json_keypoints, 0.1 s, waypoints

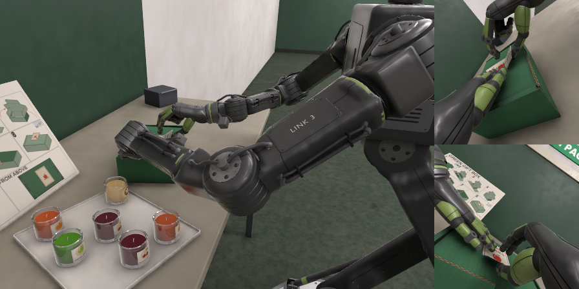R 574 -63 884, 64 15 -75, 74 14 66, 21, tips 16 29 124, 23 63 125, 7 65 125, -10 42 58, -22 41 53. L 586 48 816, 11 -24 -96, -42 87 -26, 32, tips 55 -104 75, 27 -145 95, 4 -156 98, -18 -146 94, -40 -122 85. Base. Camera 203 759 1257, 22 -88 -42, -97 -26 2
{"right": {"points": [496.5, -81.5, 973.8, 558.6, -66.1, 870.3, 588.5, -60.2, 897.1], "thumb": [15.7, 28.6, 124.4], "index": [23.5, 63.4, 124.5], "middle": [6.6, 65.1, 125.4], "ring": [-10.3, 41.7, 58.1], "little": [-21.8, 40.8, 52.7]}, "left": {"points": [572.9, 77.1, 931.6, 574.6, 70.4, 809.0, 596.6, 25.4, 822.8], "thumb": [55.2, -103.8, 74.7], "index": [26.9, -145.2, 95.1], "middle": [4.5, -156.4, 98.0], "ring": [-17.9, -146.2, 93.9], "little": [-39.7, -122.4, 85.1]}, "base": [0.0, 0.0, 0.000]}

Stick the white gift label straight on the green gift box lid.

{"right": {"points": [493.4, -81.5, 976.6, 548.8, -67.2, 867.1, 592.1, -58.7, 905.8], "thumb": [14.6, 16.5, 123.4], "index": [23.4, 69.4, 124.9], "middle": [6.6, 70.8, 125.0], "ring": [-10.3, 40.9, 63.3], "little": [-21.4, 39.4, 56.5]}, "left": {"points": [573.3, 75.8, 924.4, 575.1, 66.8, 803.4, 590.9, 35.0, 811.5], "thumb": [55.4, -103.7, 74.7], "index": [26.7, -141.1, 98.8], "middle": [4.0, -147.0, 108.5], "ring": [-19.4, -142.1, 99.4], "little": [-39.8, -122.5, 85.0]}, "base": [0.1, 0.2, 0.000]}
